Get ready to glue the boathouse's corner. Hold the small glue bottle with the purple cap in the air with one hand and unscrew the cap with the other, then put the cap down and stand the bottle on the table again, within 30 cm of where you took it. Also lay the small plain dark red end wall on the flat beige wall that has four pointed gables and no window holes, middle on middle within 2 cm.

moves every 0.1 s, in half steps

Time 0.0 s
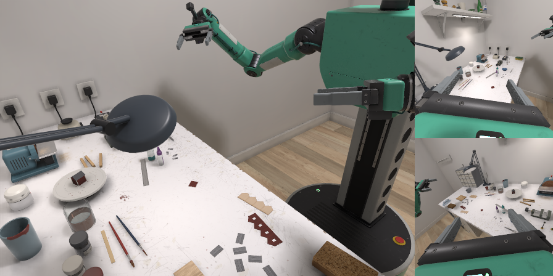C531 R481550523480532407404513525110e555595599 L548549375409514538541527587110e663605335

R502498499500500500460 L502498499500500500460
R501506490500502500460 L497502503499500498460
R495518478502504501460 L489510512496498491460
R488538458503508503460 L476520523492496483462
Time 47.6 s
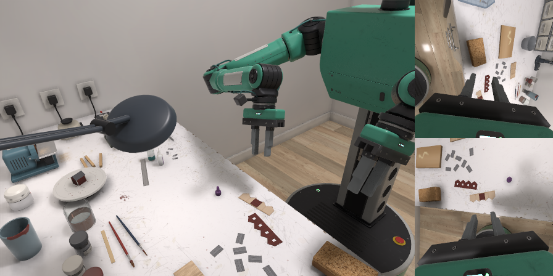C531 R531606410491591458427523565031e504583516 L569595354458587473418451471038e667571320

hold
hold
hold
hold
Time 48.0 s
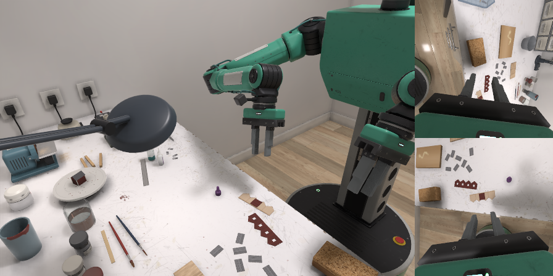C531 R531606410491591458427523565031e504583516 L569595354458587473418451471038e667571320

done
